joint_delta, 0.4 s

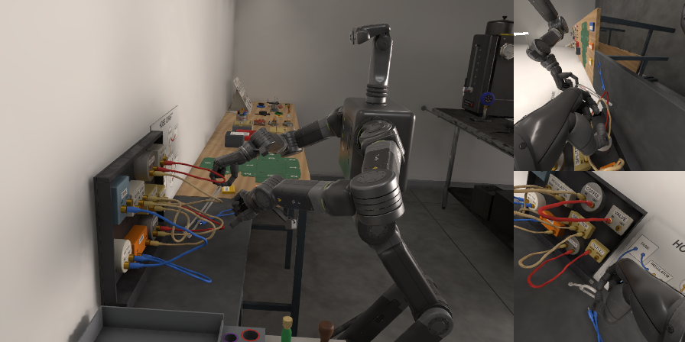R joints 53 36 -64 120 21 -71 59, 481 -49 989, 27 17 -95, 91 27 30, 0, tips 16 37 108, 19 51 109, 7 45 63, -10 43 56, -22 42 50. L joints 64 79 -83 125 95 -22 -84, 409 215 973, 71 -12 -70, 17 99 0, 10, tips 17 -29 106, 18 -65 108, 7 -44 74, -10 -40 66, -21 -39 60. Torso joints 348. Base. Camera 309 1445 1513, 3 -96 -29, -100 -4 4

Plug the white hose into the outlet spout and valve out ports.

R427525471543484475520500t502510495i502491494m500500500r500500500l500500500 L501500500500500499501499t500500500i500500500m500500500r500501500l501500500 B500500500
